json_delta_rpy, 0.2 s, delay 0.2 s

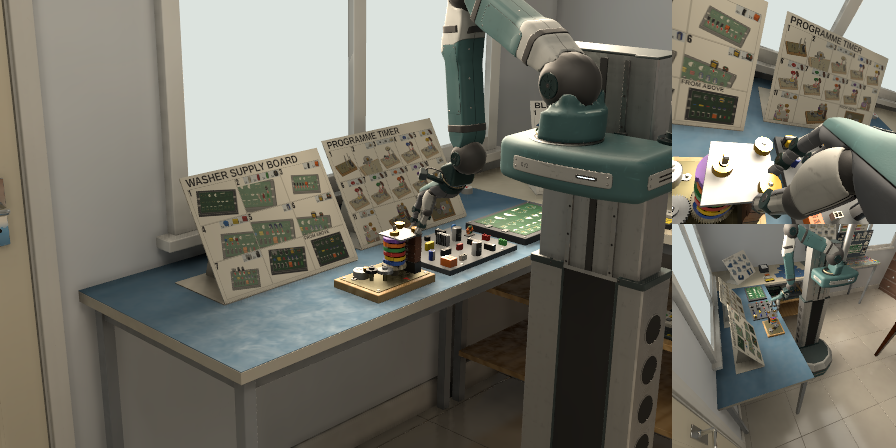R -13 -421 913, 24 -17 -95, -57 -82 0, 10, tips 23 28 127, 25 63 126, 6 43 74. Base. Camera 1664 1004 1625, -67 -68 -31, -71 70 -1

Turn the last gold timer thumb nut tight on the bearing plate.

{"arm": {"position": {"x": 0.1, "y": -2.7, "z": 0.5}, "rotation": {"roll": 2.7, "pitch": 7.7, "yaw": 11.7}, "grip": 0.28, "thumb": {"thumb_x": -3.7, "thumb_y": 3.0, "thumb_z": -1.0}, "index": {"index_x": -5.4, "index_y": 0.9, "index_z": -0.4}}}
